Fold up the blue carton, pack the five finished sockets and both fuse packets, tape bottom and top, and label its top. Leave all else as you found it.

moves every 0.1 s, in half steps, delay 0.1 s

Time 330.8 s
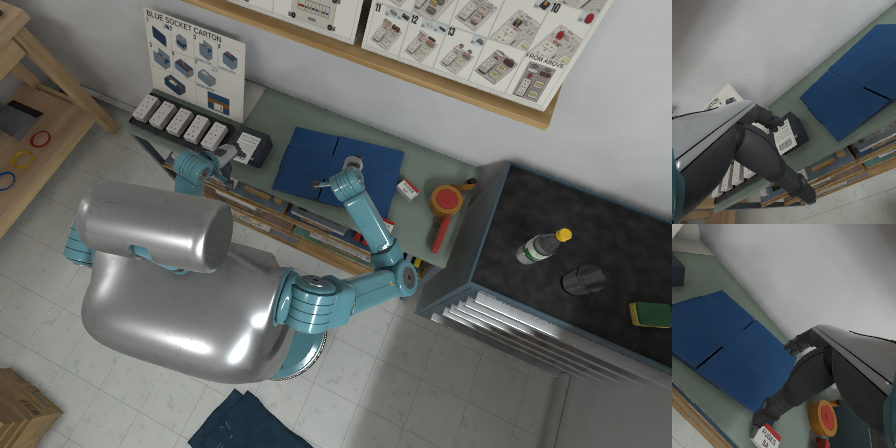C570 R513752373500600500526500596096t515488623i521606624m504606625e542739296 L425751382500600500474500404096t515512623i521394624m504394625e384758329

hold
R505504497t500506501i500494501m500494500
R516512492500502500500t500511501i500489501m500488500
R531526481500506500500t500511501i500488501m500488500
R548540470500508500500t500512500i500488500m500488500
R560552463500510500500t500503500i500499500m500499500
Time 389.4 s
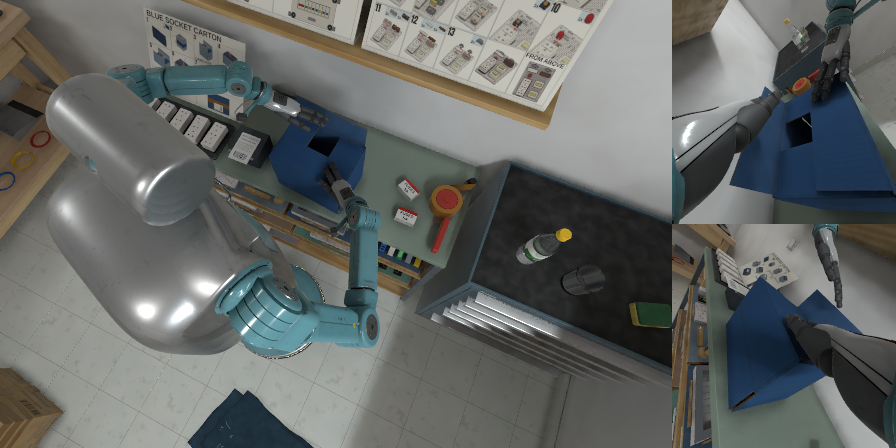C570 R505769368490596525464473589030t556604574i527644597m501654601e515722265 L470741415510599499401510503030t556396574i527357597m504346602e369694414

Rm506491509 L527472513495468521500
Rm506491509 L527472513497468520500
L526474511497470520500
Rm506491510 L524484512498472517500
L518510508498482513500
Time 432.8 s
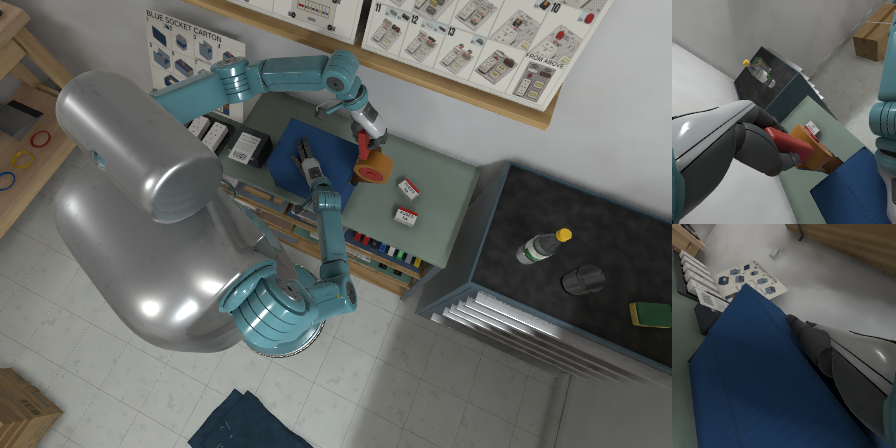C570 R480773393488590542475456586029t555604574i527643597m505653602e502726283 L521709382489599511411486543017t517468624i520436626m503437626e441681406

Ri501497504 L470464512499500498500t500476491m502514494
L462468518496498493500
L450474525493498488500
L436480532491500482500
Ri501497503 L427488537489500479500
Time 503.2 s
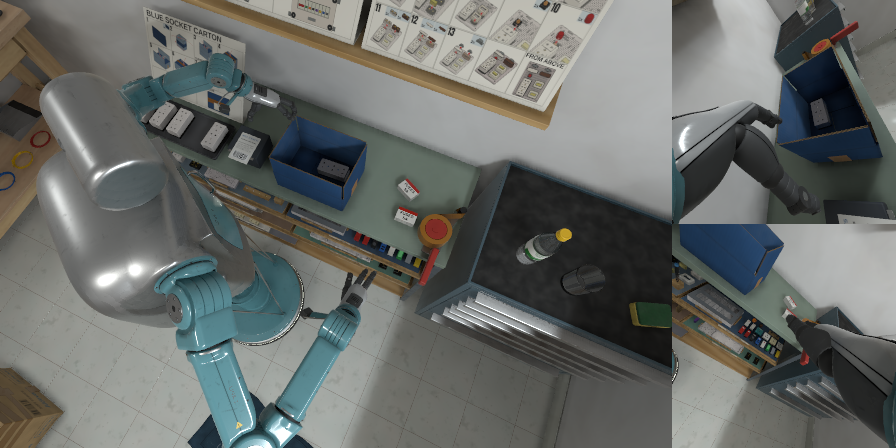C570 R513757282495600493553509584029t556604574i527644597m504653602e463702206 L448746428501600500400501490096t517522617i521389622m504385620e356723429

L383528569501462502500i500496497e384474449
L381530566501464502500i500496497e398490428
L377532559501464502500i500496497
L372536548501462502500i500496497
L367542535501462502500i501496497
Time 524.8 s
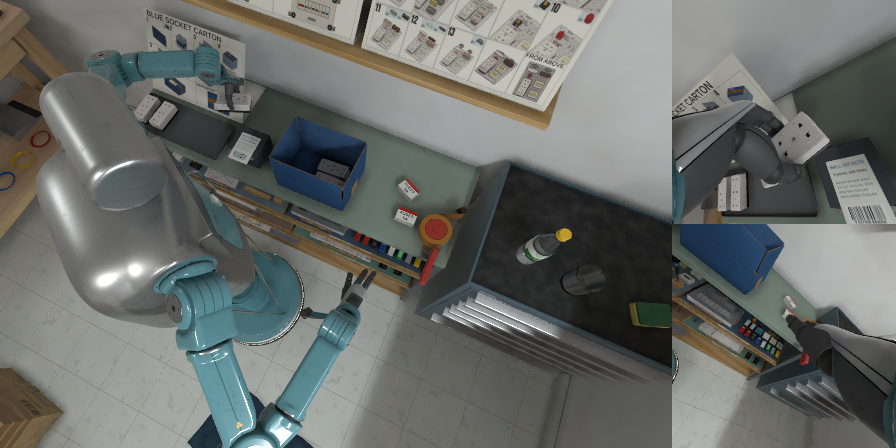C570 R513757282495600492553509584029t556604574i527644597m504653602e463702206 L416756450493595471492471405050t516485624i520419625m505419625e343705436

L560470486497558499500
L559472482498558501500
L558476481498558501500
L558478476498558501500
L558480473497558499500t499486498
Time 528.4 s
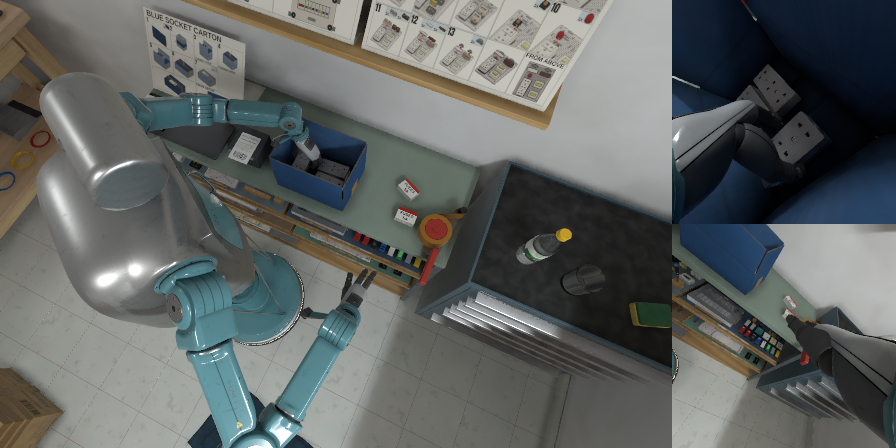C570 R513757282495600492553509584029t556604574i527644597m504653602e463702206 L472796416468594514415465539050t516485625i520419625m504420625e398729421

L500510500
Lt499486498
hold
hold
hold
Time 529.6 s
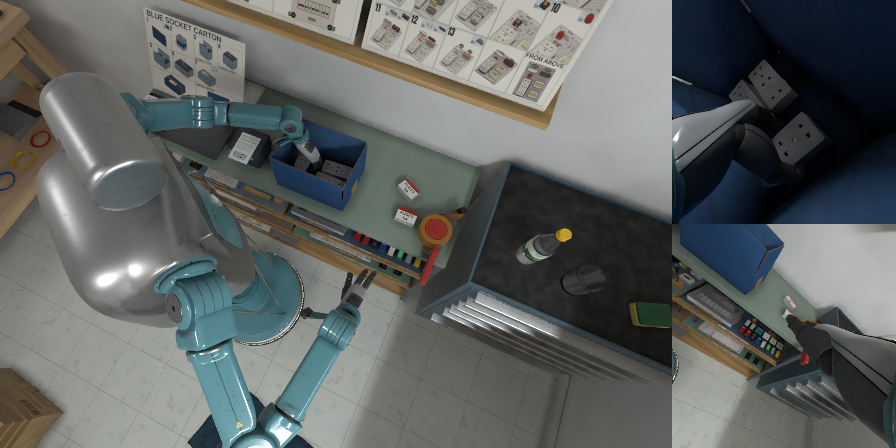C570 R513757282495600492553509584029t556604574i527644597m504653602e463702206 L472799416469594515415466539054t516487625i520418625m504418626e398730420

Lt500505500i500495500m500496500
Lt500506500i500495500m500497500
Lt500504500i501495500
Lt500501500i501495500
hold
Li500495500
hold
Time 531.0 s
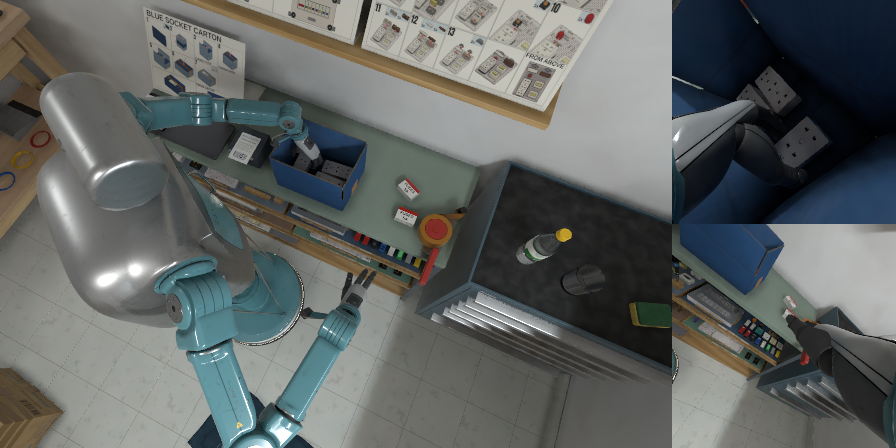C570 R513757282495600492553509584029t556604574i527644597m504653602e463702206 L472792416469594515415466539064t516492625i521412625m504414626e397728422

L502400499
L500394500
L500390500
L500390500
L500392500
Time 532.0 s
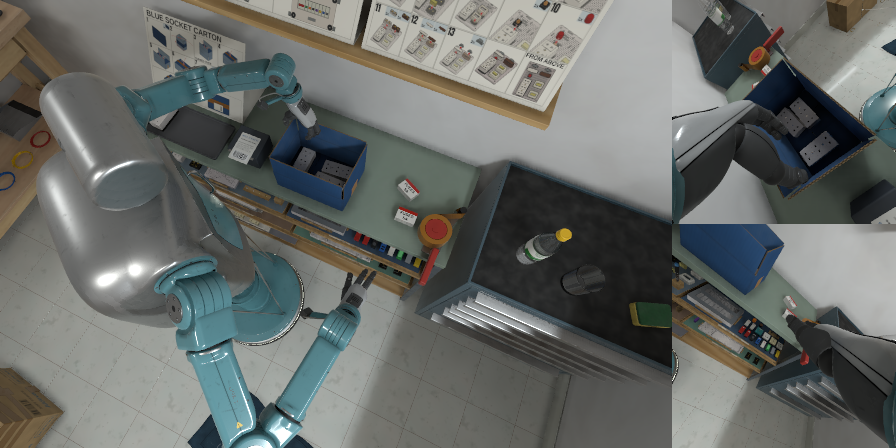C570 R513757282495600492553509584029t556604574i527644597m504653602e463702206 L472746416469594515415466539063t516492625i521414626m504414626e401715432

hold
hold
L492490502495496498500t500507500i500493500m500493500
L478478505488488499500t500512500i500488500m500488500
L451476510481478499500t500516499i500485499m500484499
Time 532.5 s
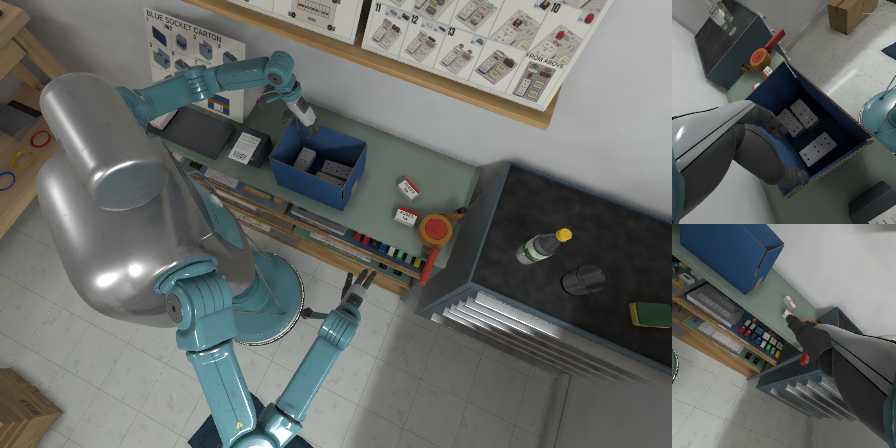C570 R513757282495600492553509584029t556604574i527644597m504653602e463702206 L471744416469594512414467538070t516495625i521410626m504411626e401715433

L426484515474468498500t500517497i500484497m500483498
L402506521470458498500t500518494i500483494m500482495
L388526524470454500500t500516492i500485492m500486494e347504516
L378540527475452500500t503512493i500488493m500488493e333486505
L380544530480454501500t499506495i500493495e333464497
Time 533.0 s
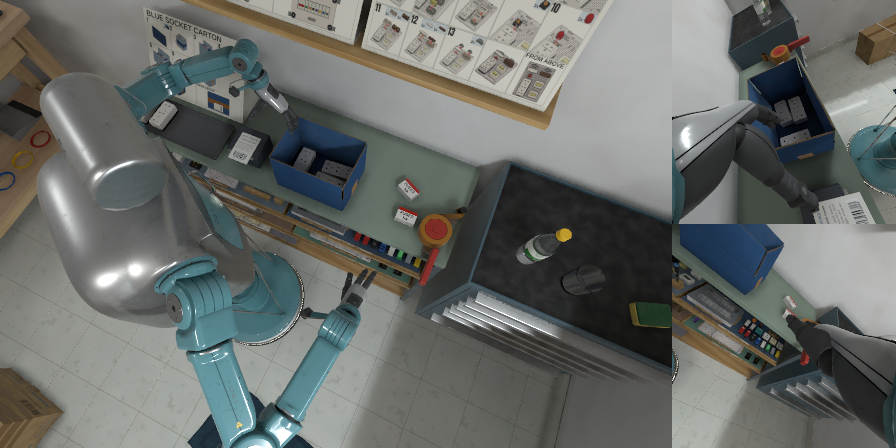C570 R513757282495600493553509584029t556604574i527644597m504653602e463702206 L448745420472594480404475514096t516522618i521386619m504385620e375717437

L399540527488462502500t499503498e359442496
L422532524492470502500t498501499e396432497
L434528521495474503500
L436526521496476502500
L440524519498480501500e442450485
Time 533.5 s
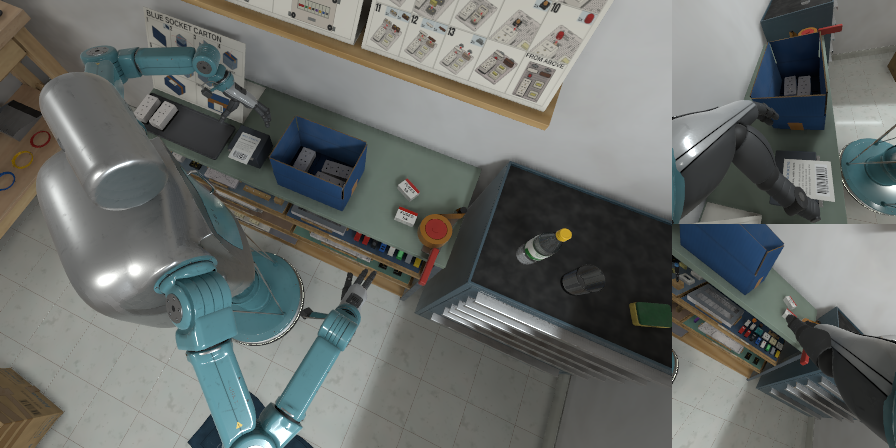C570 R513757282495600493553509584029t556604574i527644597m504653602e463702206 L426754426481591464404474486096t515526615i521381616m504380617e342702436

L444522519498482501500e448498467
L445522520499480503500e448536449
L443522521502480504500
L431524528502478504500
L407532538504470503500
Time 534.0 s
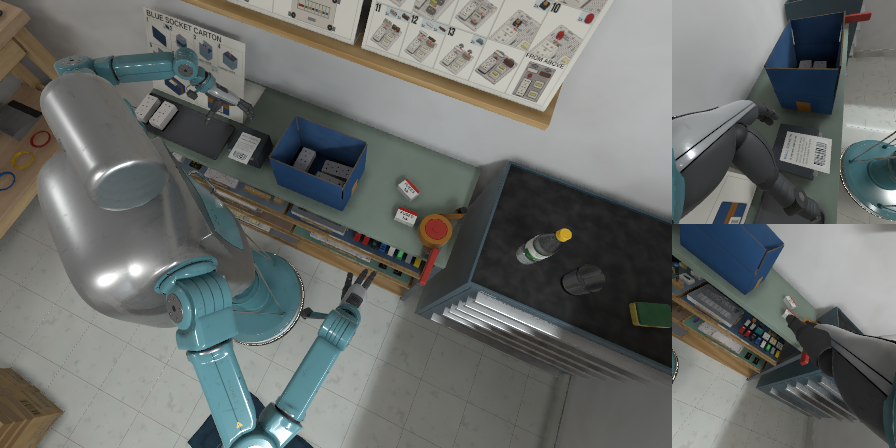C570 R513757282495600493553509584029t556604574i527644597m504653602e463702206 L412759431487591461408474470096t515526615i521380615m504380617e327701427

L385540548508464502500
L374540554511462503500e445538384
L374536556514462504500e464538390
L375534555516464505500e483544396
L377532554519468506500e493536411
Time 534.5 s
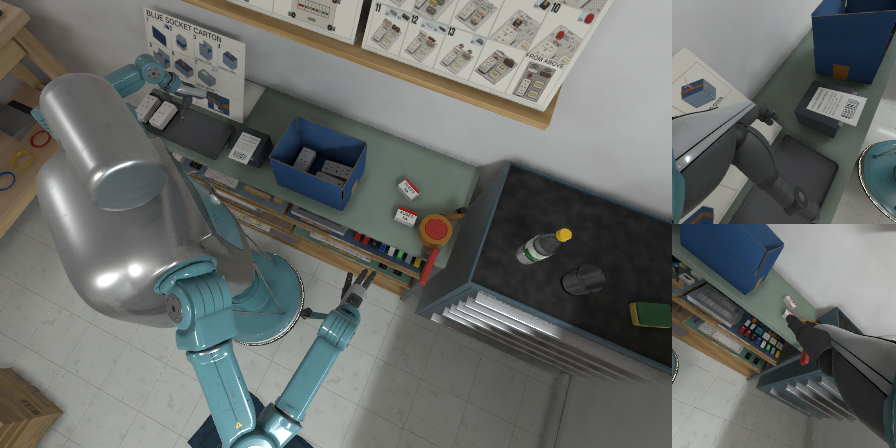C570 R513757282495600493553509584029t556604574i527644597m504653602e463702206 L382768445498594466424477440096t515526615i521380615m504380617e313711401

L377528554519470506500e504540423
L377526554521470505500e505530438
L380526555525472505500
L382528554527474504500
L389532550525476505500
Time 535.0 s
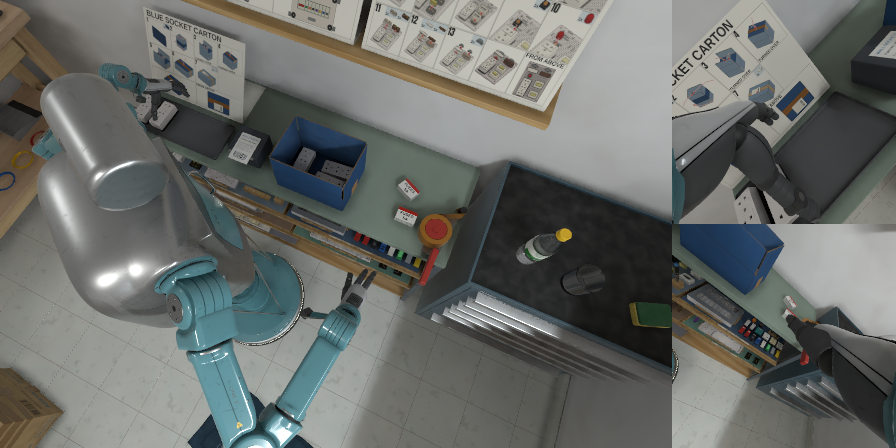C570 R513757282495600492553509584029t556604574i527644597m504653602e463702206 L350775460502599485443488418096t515526615i521380615m504380617e313718382

L407532543523480506500
L436526532518488504500
L463518520511494503500
L486508508505496502500
hold
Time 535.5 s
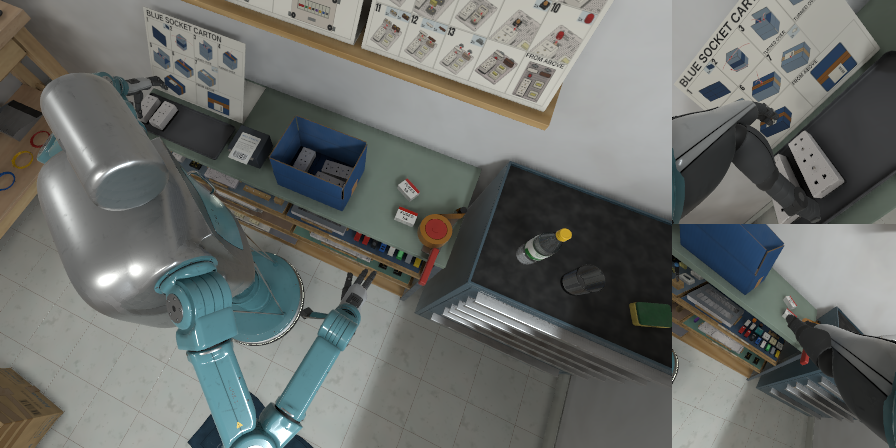C570 R513757282495600492553509584029t556604574i527644597m504653602e463702206 L332781469500600499455500411096t515526615i521380615m504380617e314721378

L503500501
hold
hold
hold
L502514499
L503532501
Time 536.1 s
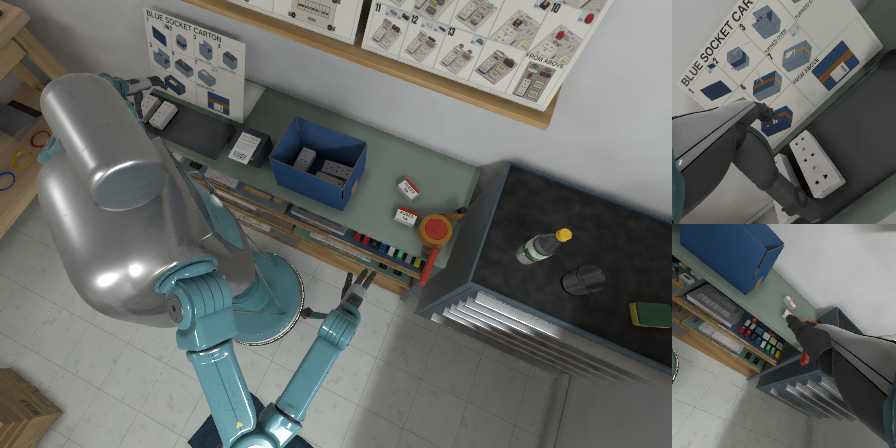C570 R513757282495600492553509584029t556604574i527644597m504653602e463702206 L332781469500600500455500411096t515526615i521380615m504380617e314721378

L503556501
L503570501
L502570499
L502560499
L502542499
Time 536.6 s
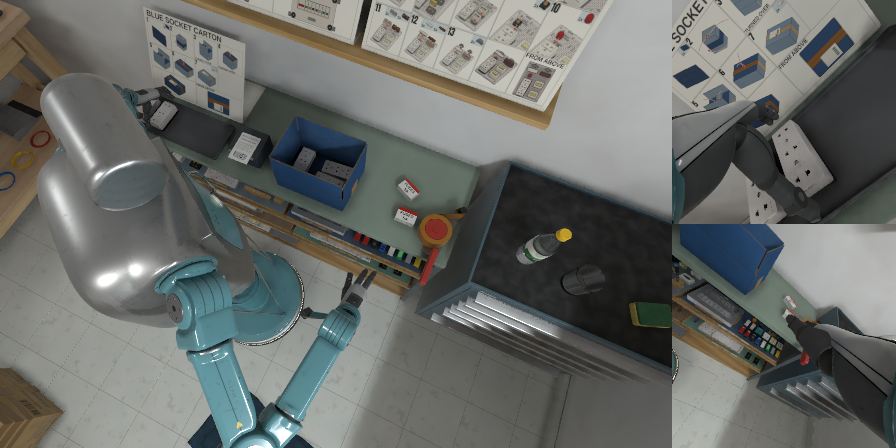C570 R513757282495600492553509584029t556604574i527644597m504653602e463702206 L332796469500600500455500411096t515526615i521380615m504380617e319726380

L500526500
hold
hold
hold
Lt500496503i500505504m500506504
Lt500489507i500511507m500511507
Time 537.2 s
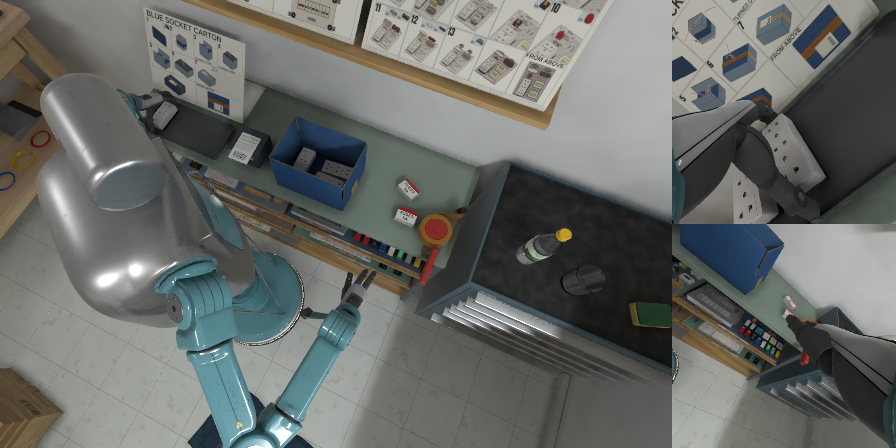C570 R513757282495600492553509584029t556604574i527644597m504653602e463702206 L332801469500600500455500411096t515526615i521381616m504380617e321729381

Lt500489507i500513508m500512508
Lt500497502i500511506m500512505
Lt501502498i500506502m500503500
L499504498t501485505i499510503
Lt500482507i500505502
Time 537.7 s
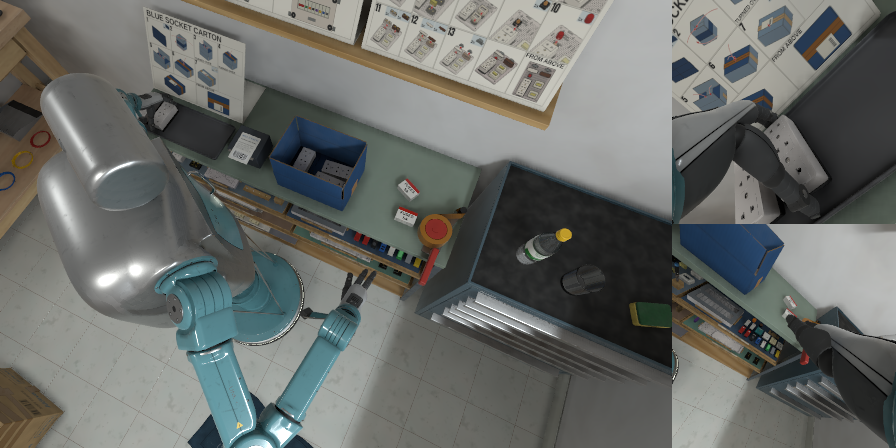C570 R513757282495600492553509584029t556604574i527644597m504653602e463702206 L333801469500600501455501411096t515523618i521389622m504394624e321729381

hold
Lt500487505i500505502
Li499510503
L501502502
L500496500
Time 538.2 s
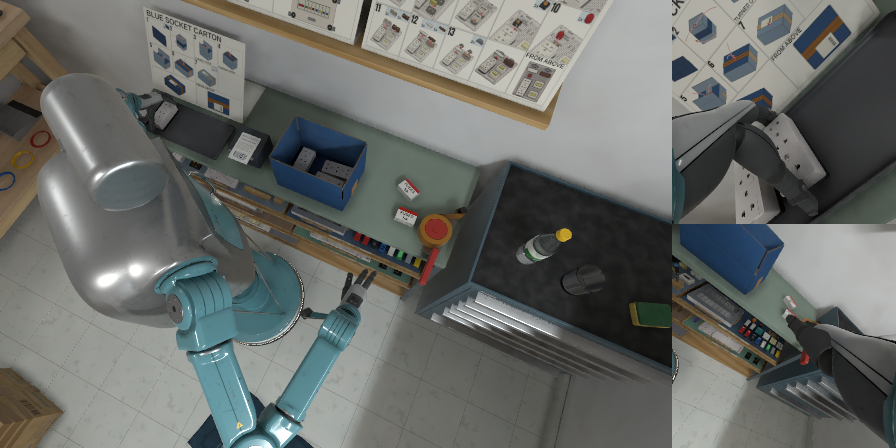C570 R513757282495600492553509584029t556604574i527644597m504653602e463702206 L332801469500600500455499411096t514520620i522387620m504391623e321728381

L500478500
L502454499
L512430498502504499500t501490503i500506503m500503501
L527410490502508499500
L548404483500514500500t500495501i500503501m500501500
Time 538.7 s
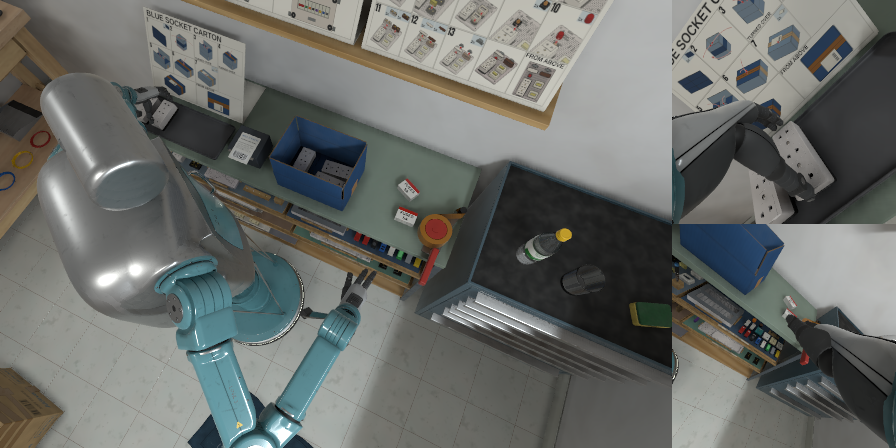C570 R513757282495600492553509584029t556604574i527644597m504653602e463702206 L334789468500600500454500411096t515508624i521394623m504392623e318725379

L571406476500518500500t500496501i500503501
L571426476499518498500t500503500i500501501m500502502
L542462485t500501500i500504502m500507502
L512490496499504498500t500496501i500508502m500498500
Lt500499500i500503501m500498500
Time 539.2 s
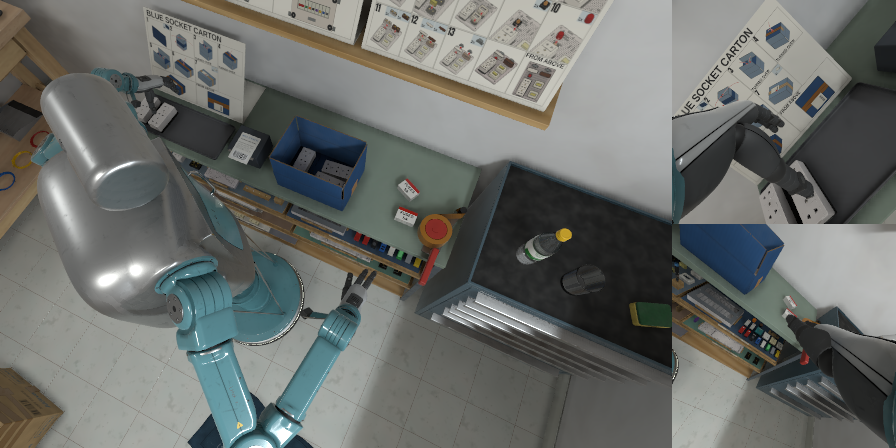C570 R513757282495600492553509584029t556604574i527644597m504653602e463702206 L347772463500600500444500417094t515507625i521398625m504397625e313719376

Li500501500m500502500
Lt500496501i500502501m500507501
L498500501m500506501
L492506502500498500500t500503499i500495498m500496498
L482512505500496500500t498517494i500485493m500485494
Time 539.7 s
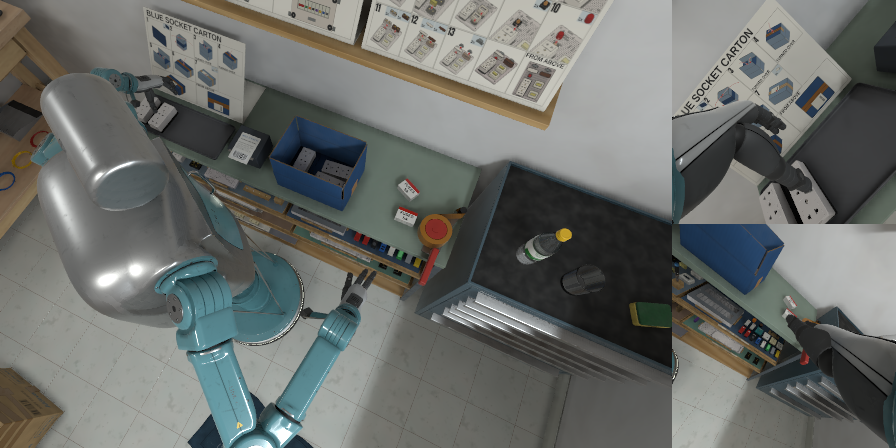C570 R513757282495600492553509584029t556604574i527644597m504653602e463702206 L346772464500600500443500418085t515501626i521403627m504400625e313719376

L473518510500492500500t502524490i500482492m500482493
L468520513500492500500t502519491i500484492m500487494
L465522512500490500500t500510494i500491495
L465522512500490500500
L463522511500490500500t499501499
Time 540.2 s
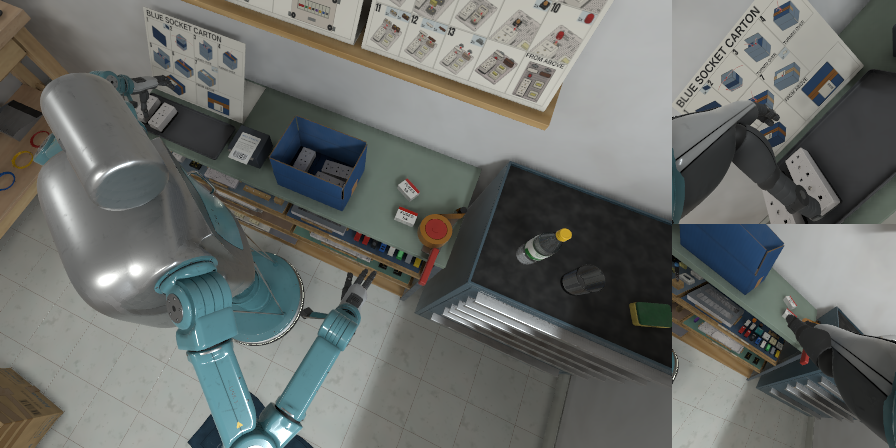C570 R513757282495600492553509584029t556604574i527644597m504653602e463702206 L339777466501600500450500414096t516525616i521381617m504381617e313720377

L465520512501492502500
L473518510501494502500
L483512507500494500500
L492506502
hold
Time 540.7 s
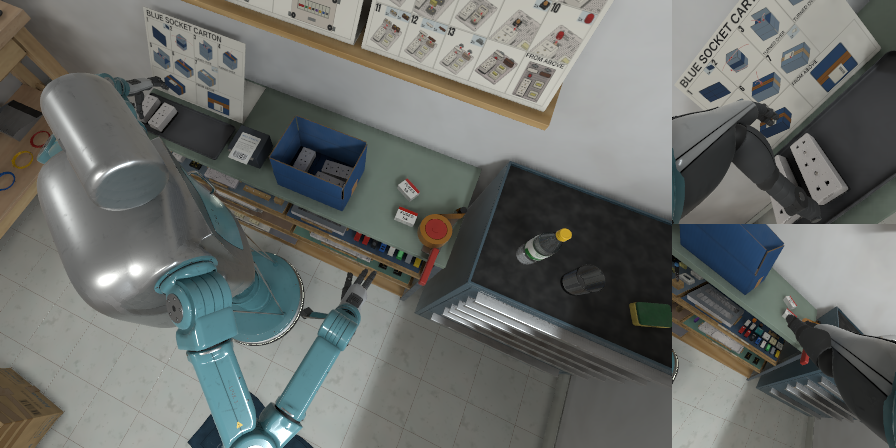C570 R513757282495600492553509584029t556604574i527644597m504653602e463702206 L332781469501600500455500411096t515526615i521381616m504380617e314721378

hold
L499514498
L497530495500502500500
L498554492500504500500
L498570492
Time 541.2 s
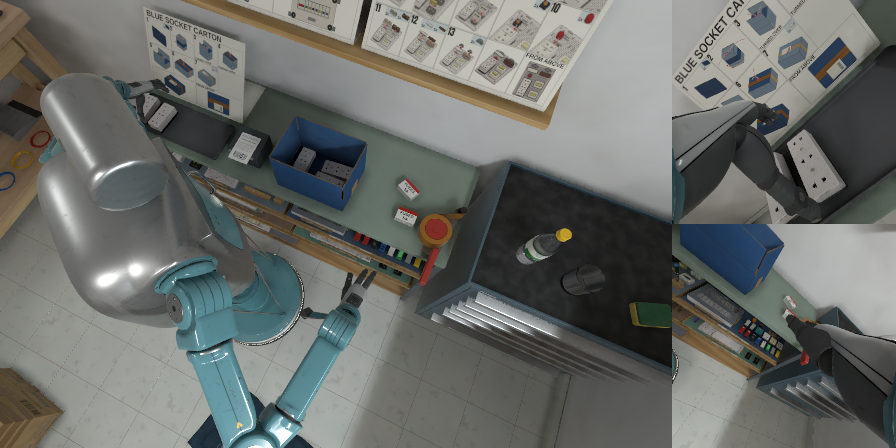C570 R513757282495600492553509584029t556604574i527644597m504653602e463702206 L332785468501600500454501411096t515526615i521381616m504380617e315722378

L499572494
L501560497
L500542500
L498524501
L500512500
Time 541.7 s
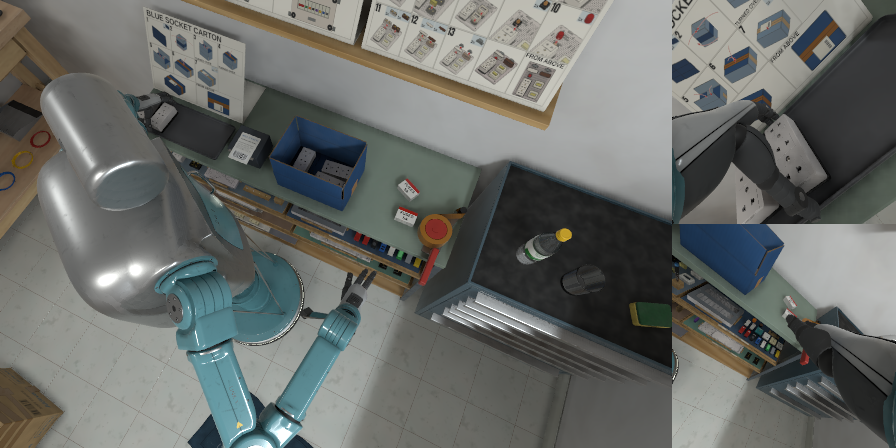C570 R513757282495600492553509584029t556604574i527644597m504653602e463702206 L332800467501600500454500411096t515526615i521381616m504380617e320728380

hold
L500500500
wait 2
Lt500496503i500507504m500506504
Lt500489507i500512508m500511507
Lt500488506i500512507m500512507
Lt500495502i500507503m500512504
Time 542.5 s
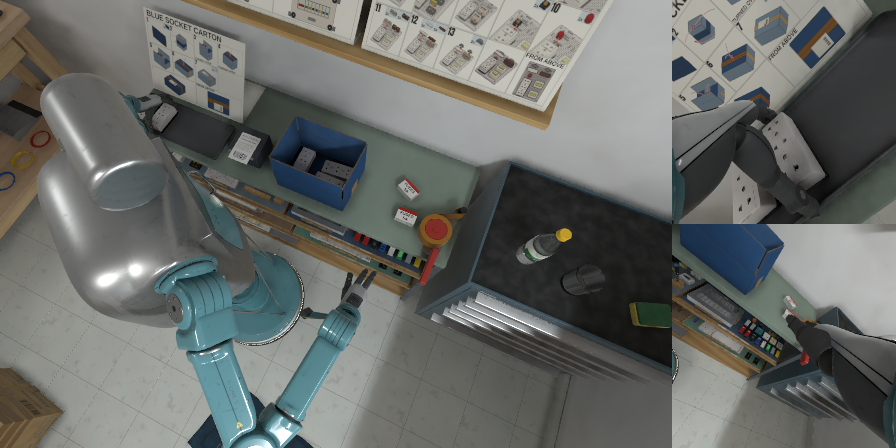C570 R513757282495600492553509584029t556604574i527644597m504653602e463702206 L332801467500600500454500411096t515523618i521385620m504386621e321728380

Li500510505m500500499
Lt500483507i500510504m500498499
Lt501482507i500507503
hold
Lt502484506
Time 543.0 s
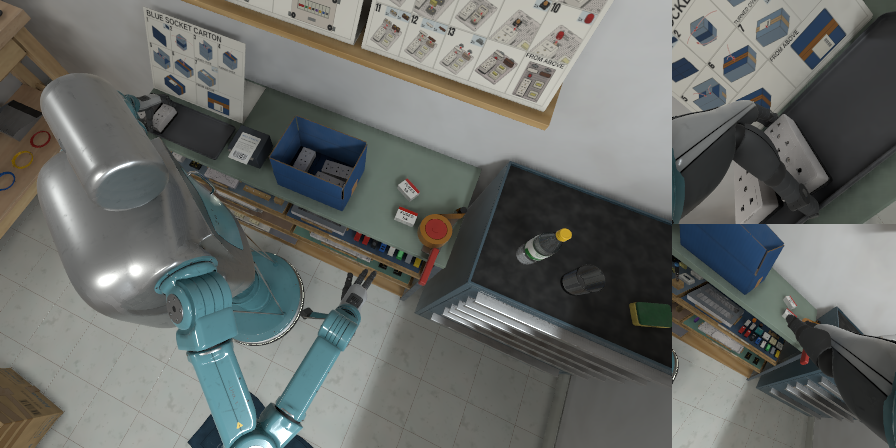C570 R513757282495600493553509584029t556604574i527644597m504653602e463702206 L331801467500600500454501411096t514523619i522388622m504391623e320728380

hold
L502502499500500500500
L502496499
L502480499
L499456498
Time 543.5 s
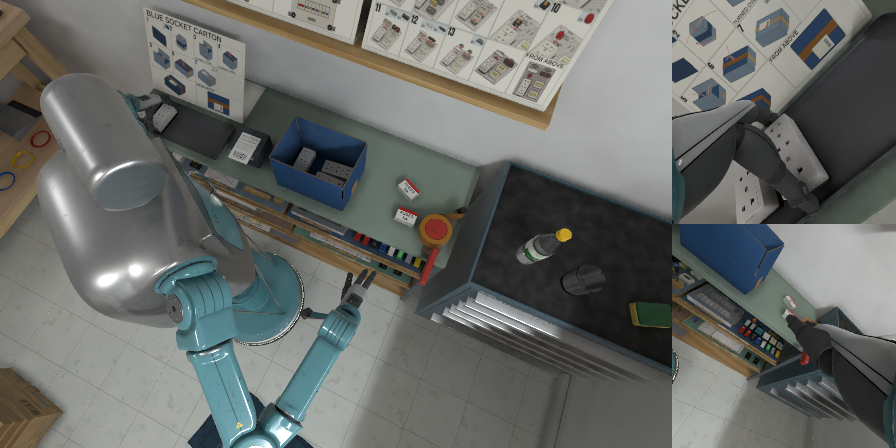C570 R513757282495600492553509584029t556604574i527644597m504653602e463702206 L332800467500600500454500411096t515520620i522387621m504391623e320728380

L510430497502504499500
L527410490500508500500
L550402483500512500500i498510504
L574404477500518500500e480474484
L590412470499524498500e501500488
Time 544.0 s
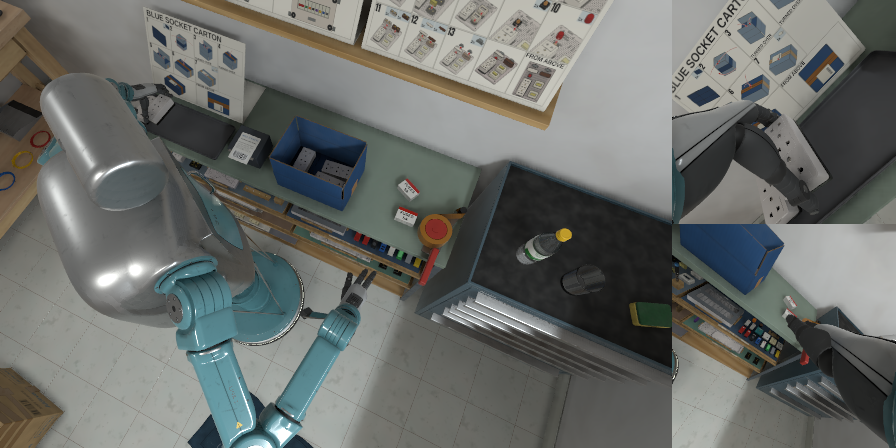C570 R513757282496600492553509584029t556604574i527644597m504653602e463702206 L337782465500600500449500414096t515520620i522386621m504391623e314721376

L602418466499526498500e505506497
L606424466500528500500e499500512
L612428463500530500500
L614432466499532498500
L617436474499532498500
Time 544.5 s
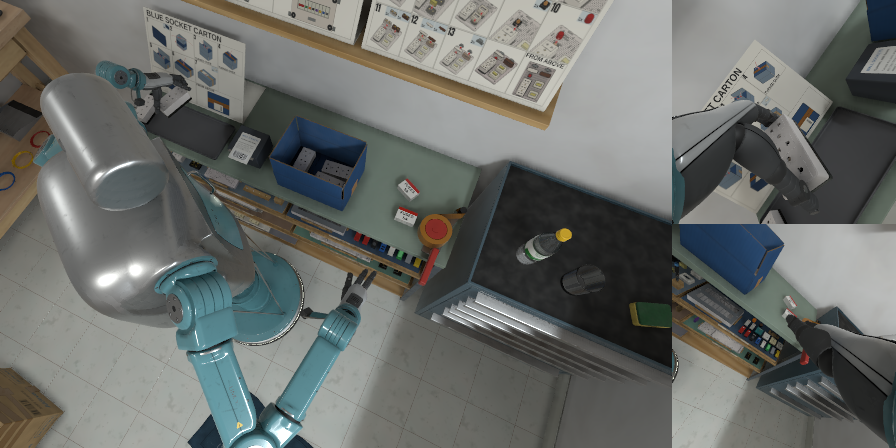C570 R513757282496600492553509584029t556604574i527644597m504653602e463702206 L363761456499600501431500428096t515520620i521386621m504391623e313720376

L622440482497532499500
L624444490497532499500
L625448492499532498500
L628454488499532498500t499486505i501510504
L627460480499532498500
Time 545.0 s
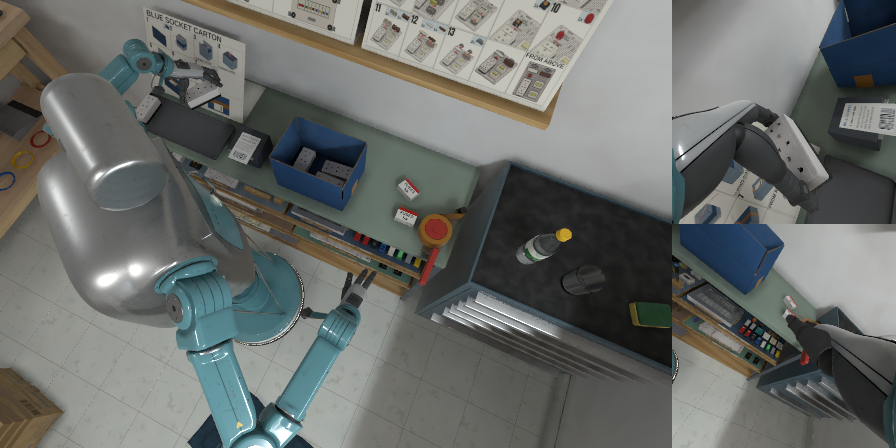C570 R513757282495600492553509584029t556604574i527644597m504653602e463702206 L394745452499600500413500450096t515520620i521386621m504391623e317717401

L628464468499530498500
L618470457501528497500
L603478452501526497500
L591484449499524498500t502485506i498509504
L576488455499520498500
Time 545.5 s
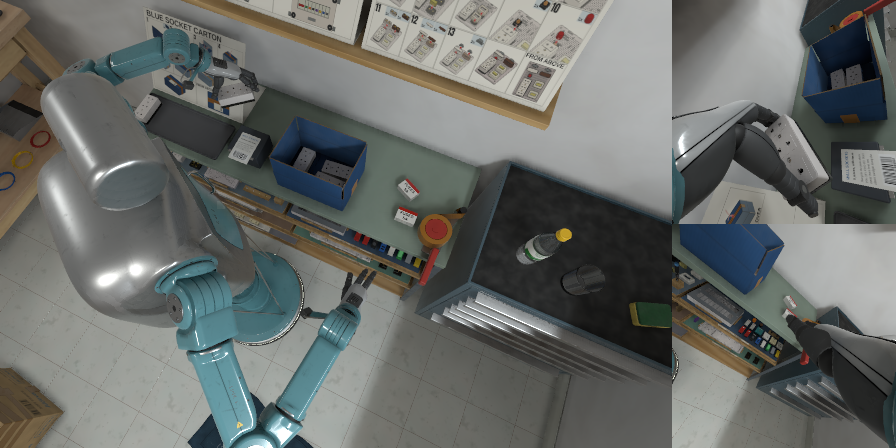C570 R513757282495600492553509584029t556604574i527644597m504653602e463702206 L425737443499600501403499475096t514522619i522387621m504391623e332704429

L560492463498516496500e553470540
L552494465498514496500e553538515
L553494463498516496500e566580501
L566496458499520498500e588588499
L592498451499526498500e621580497
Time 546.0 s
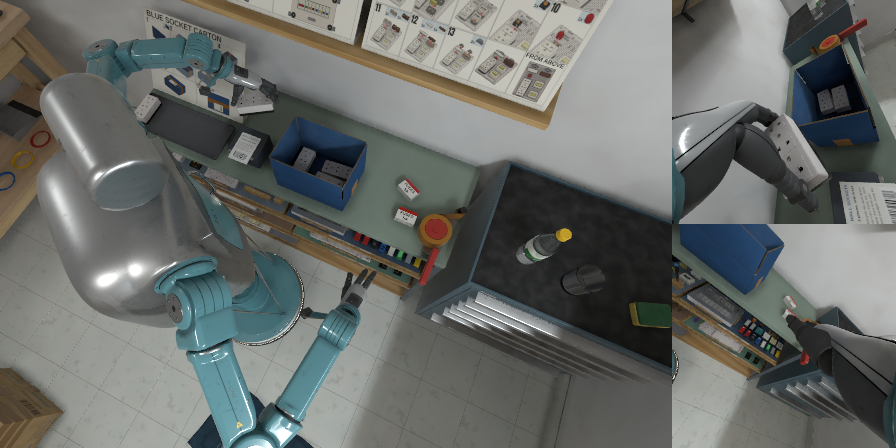C570 R513757282496600492553509584029t556604574i527644597m504653602e463702206 L441735432500600500401500490096t515520620i521386621m504391623e347703439

L616500445499532498500
L627504448502534499500
L629512454502534499500
L629520456501534497500
L622528457499532498500
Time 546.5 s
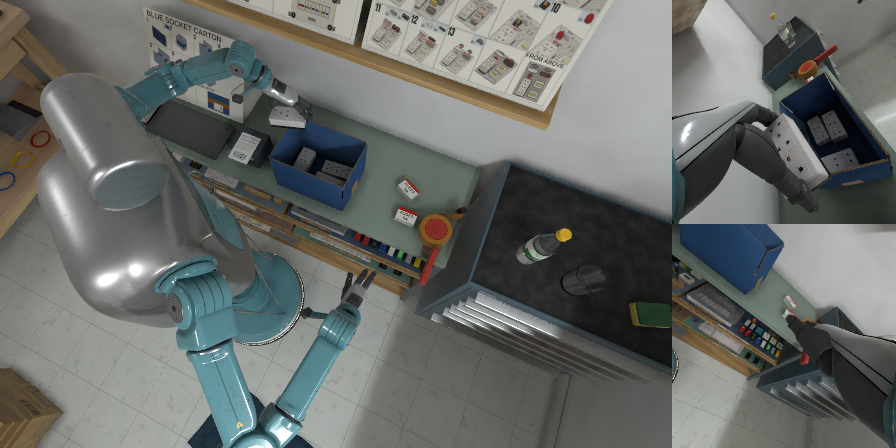C570 R513757282495600492553509584029t556604574i527644597m504653602e463702206 L469736420499600500401499517096t515520620i521386621m504391623e382717436

L613536462499528498500
L594538468501524497500
L567534478501516497500
L537522489499510498500
L514510497
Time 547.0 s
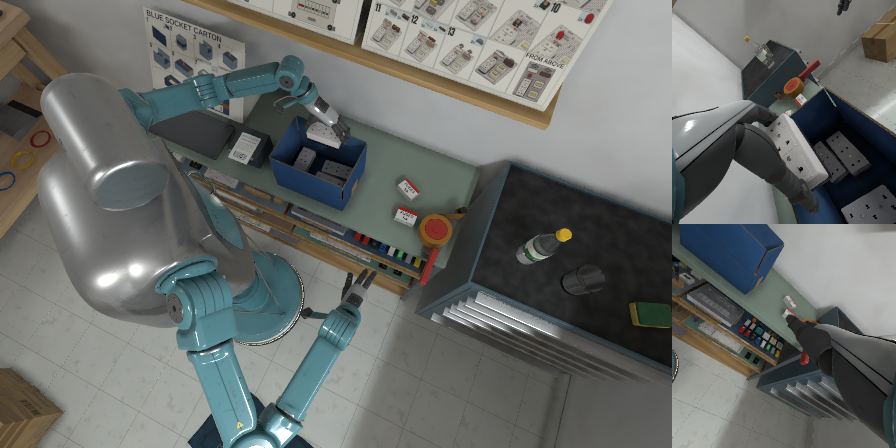C570 R513757282495600492553509584029t556604574i527644597m504653602e463702206 L496744410499600500408499540096t515520620i521386621m504391623e407718427

L503504501
Lt499487504i500511504
hold
L500502500
L500516500
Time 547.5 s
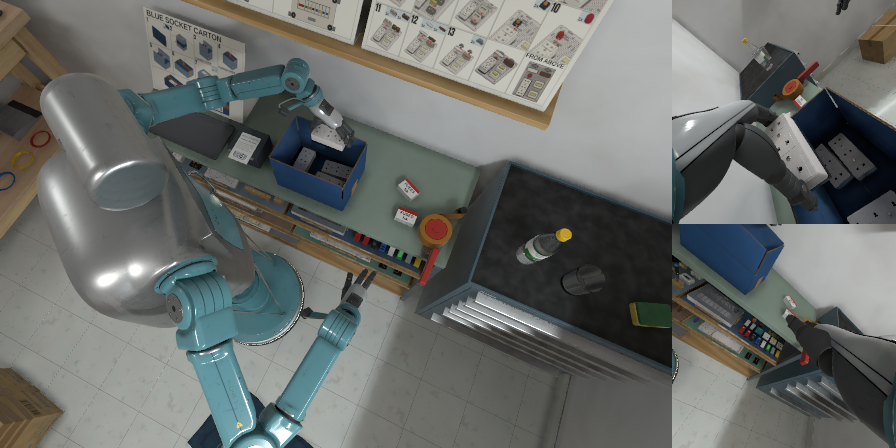C570 R513757282495600492553509584029t556604574i527644597m504653602e463702206 L498746410500600500409500542096t514518621i522387621m504391623e409718426

L502536499t501490504
L505566497
L510588497500498500500
L510600497
L512602496
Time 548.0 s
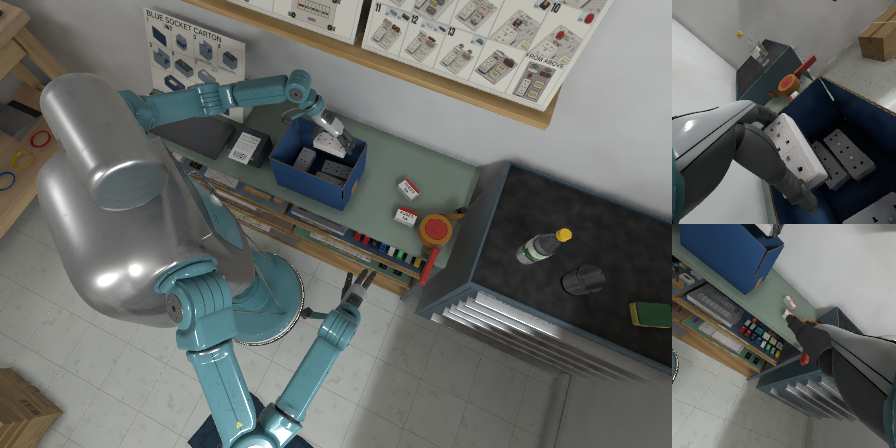C570 R513757282495600492553509584029t556604574i527644597m504653602e463702206 L499758409500600500409500541096t514519620i522388621m504391623e408722423

L509600495502500499500
L507598496
L502582499
L500562500
L500538500
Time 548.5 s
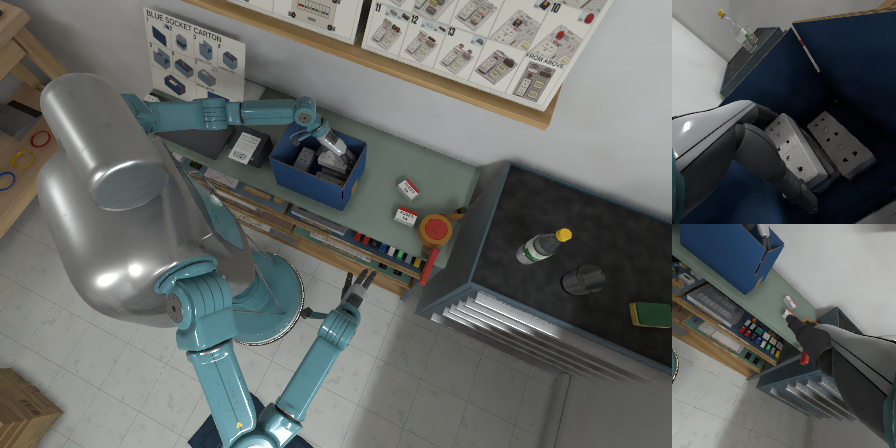C570 R513757282495600492553509584029t556604574i527644597m504653602e463702206 L501784409500600500409500541096t514519620i522387621m504391624e409728415

L500524500
hold
Lt502488504i499509504
L500500500
hold
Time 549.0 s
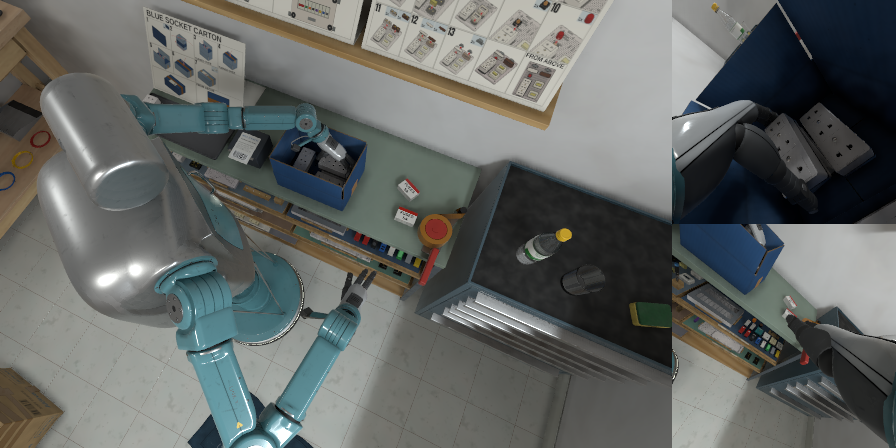C570 R513757282495600492553509584029t556604574i527644597m504653602e463702206 L501789409500600500409500541096t515519621i522386621m504391624e410729413

hold
Lt500494503i499506503
Lt500499500i500499500
Lt500499500i500498499m500499499
Lt500500499m500498499
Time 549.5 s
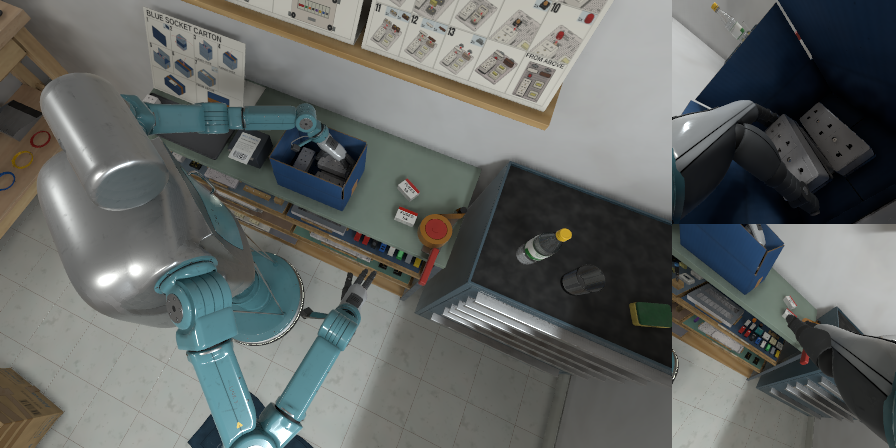C570 R513757282495600492553509584029t556604574i527644597m504653602e463702206 L501790409500600500409500541096t516521620i521386620m504391623e410729413

Lt500501499i500497498m500497498
Lt500503498i500497498m500496498
Lt500503497i500493495m500495497
Lt500501498i500493495m500497498
Lt500499500i500499498
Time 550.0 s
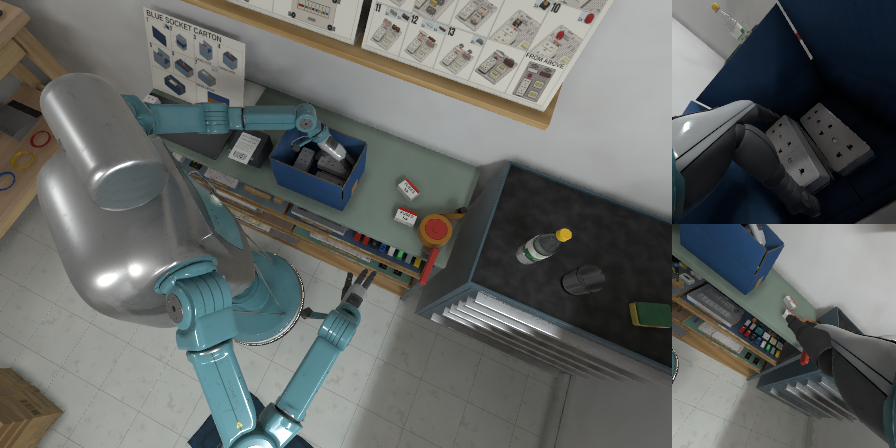C570 R513757282495600492553509584029t556604574i527644597m504653602e463702206 L501789409500600500409500541096t516523617i521383619m504386620e410729413

Lt501499500i500501499m500499500
Lt501499501i500501500
Li500499498
Li500497496
L500500500t499499500
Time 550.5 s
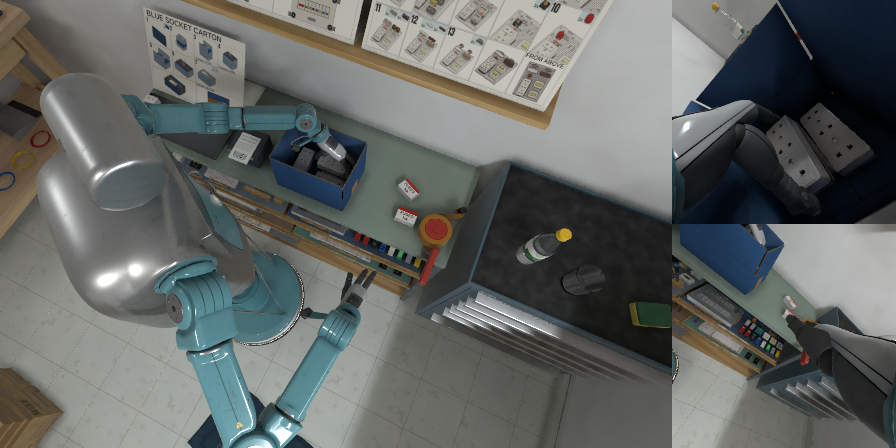C570 R513757282495600492553509584029t556604574i527644597m504653602e463702206 L501789409500600500409500541096t517522618i521387621m504384620e410729413

L500492500
L500478500t499500500i500499500
L500462500i500501501
L500444500
L496426502
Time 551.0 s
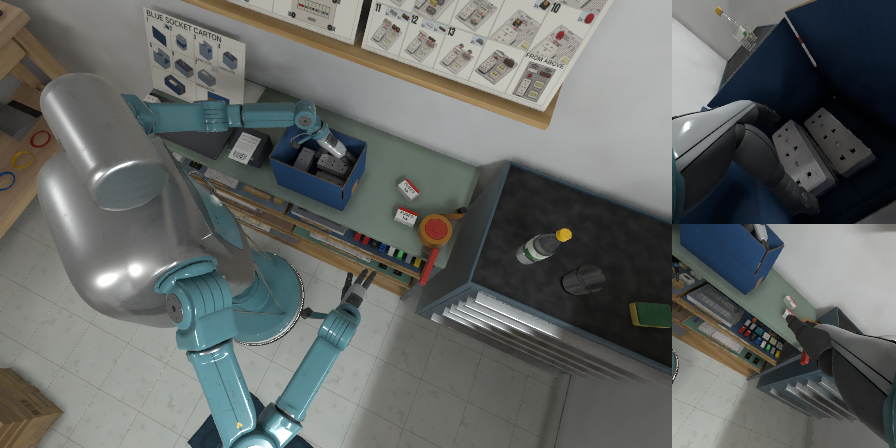C570 R513757282495600492553509584029t556604574i527644597m504653602e463702206 L501784408500600500409500541096t515521618i521385618m504384620e409728415

L495410503
L491400505
L488392504
L481394508
L466406513498496501500
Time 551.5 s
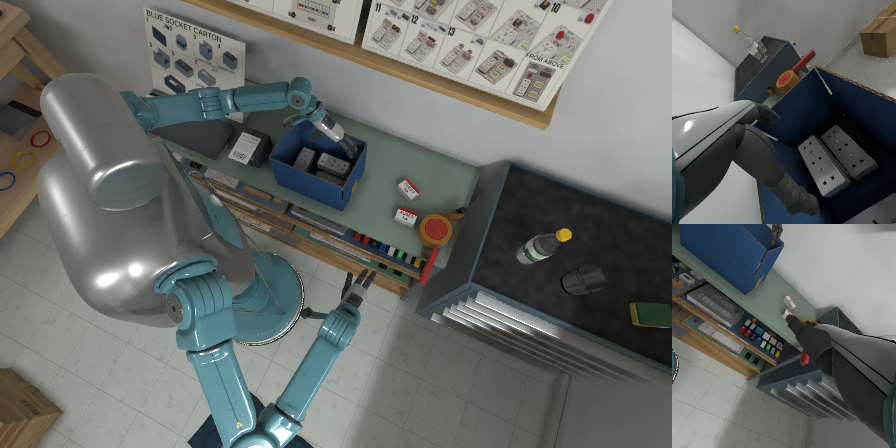C570 R513757282495600492553509584029t556604574i527644597m504653602e463702206 L499759409501600500409500541096t515521618i521385618m504384620e407723422

L444428523498492501500
L412458535498486501500
L386484545501480502500
L373500550501476502500
L366506551498474501500
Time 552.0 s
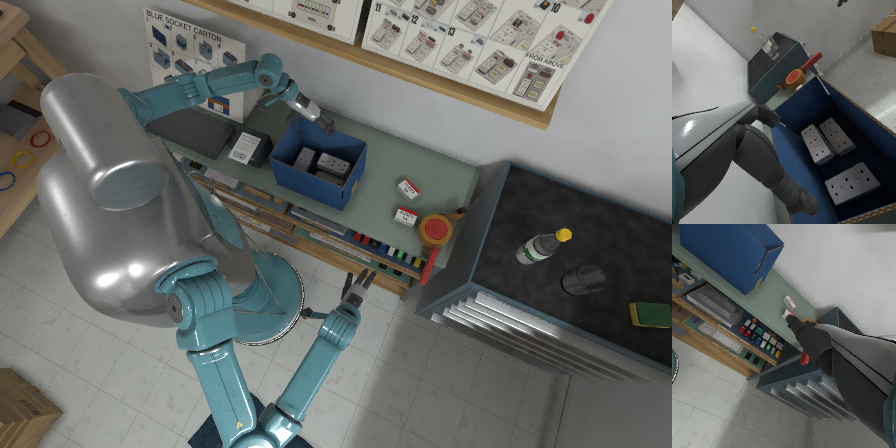C570 R513757282495600493553509584029t556604574i527644597m504653602e463702206 L478746418501600501404500530096t515521618i521385618m504384620e392721432

L365510552498474501500
L368512550498474501500
L378514547498474501500
L391512542499476503500
L418510530501484502500e409402508
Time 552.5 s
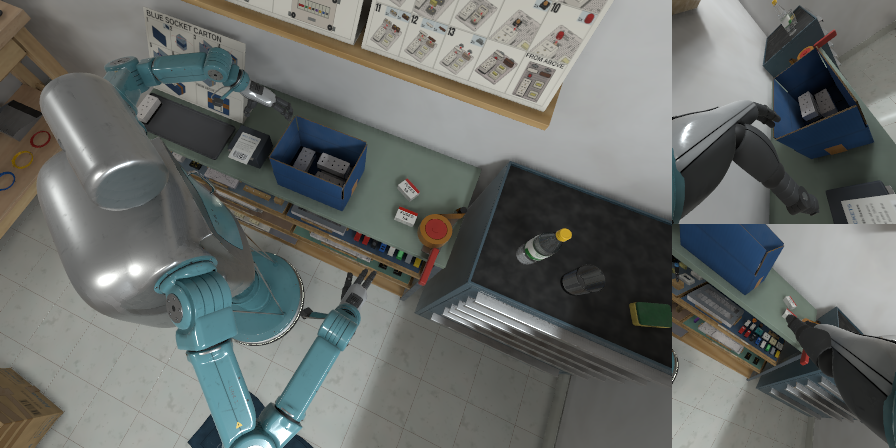C570 R513757282495600493553509584029t556604574i527644597m504653602e463702206 L445748431501600500400501506096t515521618i521385618m504384620e353712436

L445506520501490502500e442406511
L457506516498490501500e463418506
L461506516498490501500e468438499
L464506513500492500500e468474487
L463504511501494502500e464512474
